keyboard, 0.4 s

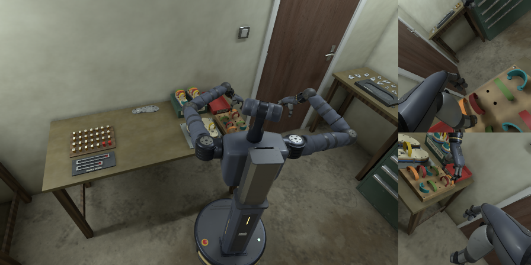R 599 974 1212, 0 100 0, -62 0 78, 82, tips 15 -2 124, 24 95 125, 6 95 125, -10 41 66, -21 39 59. L 311 1063 1335, 0 100 -1, -94 0 -34, 63, tips 15 -8 125, 24 -86 125, 6 -86 126, -10 -40 66, -21 -39 60. Base. Camera 1143, 3 70 71, 100 -4 0

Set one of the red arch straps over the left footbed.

R> x1 L> d2 f10 w2
